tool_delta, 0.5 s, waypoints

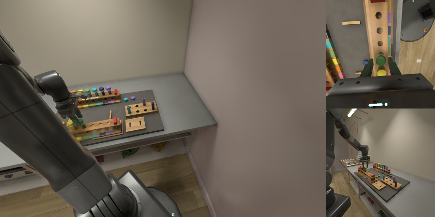R -422 516 428, 1 100 0, 26 0 -96, 42. Base. Camera 654, 0 71 70, 100 0 0

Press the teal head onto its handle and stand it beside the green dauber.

R539463470500500501500 B500500500
